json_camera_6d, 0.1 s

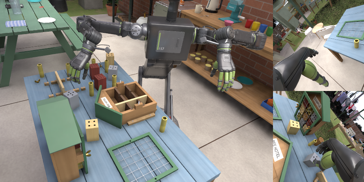R -283 -61 1016, -19 79 59, -46 46 -76, 29, tips 15 25 125, 21 69 126, 4 69 125, -13 69 122, -19 34 60. L 382 -46 955, -8 80 60, -3 -60 80, 96, tips 15 12 123, 21 -106 124, 4 -106 125, -13 -107 122, -28 -104 102. Base. Camera 771, 8 -80 -60
{"right": {"position": [-0.283, -0.061, 1.016], "rotation": [0.869, 0.411, -0.274, -0.457, 0.459, -0.762], "gripper": 0.029, "thumb": [0.015, 0.025, 0.125], "index": [0.021, 0.069, 0.126], "middle": [0.004, 0.069, 0.125], "ring": [-0.013, 0.069, 0.122], "little": [-0.019, 0.034, 0.060]}, "left": {"position": [0.382, -0.046, 0.955], "rotation": [-0.996, -0.046, -0.071, -0.029, -0.604, 0.797], "gripper": 0.096, "thumb": [0.015, 0.012, 0.123], "index": [0.021, -0.106, 0.124], "middle": [0.004, -0.106, 0.125], "ring": [-0.013, -0.107, 0.122], "little": [-0.028, -0.104, 0.102]}, "base": [0.000, 0.000, 0.000]}

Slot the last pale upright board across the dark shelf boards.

{"right": {"position": [-0.310, -0.079, 1.019], "rotation": [0.830, 0.465, -0.309, -0.515, 0.422, -0.747], "gripper": 0.029, "thumb": [0.015, 0.025, 0.125], "index": [0.021, 0.069, 0.126], "middle": [0.004, 0.069, 0.125], "ring": [-0.013, 0.069, 0.122], "little": [-0.019, 0.034, 0.061]}, "left": {"position": [0.382, -0.045, 0.955], "rotation": [-0.996, -0.047, -0.071, -0.028, -0.603, 0.798], "gripper": 0.096, "thumb": [0.015, 0.012, 0.123], "index": [0.021, -0.106, 0.124], "middle": [0.004, -0.106, 0.125], "ring": [-0.013, -0.107, 0.122], "little": [-0.028, -0.104, 0.102]}, "base": [0.000, 0.000, 0.000]}
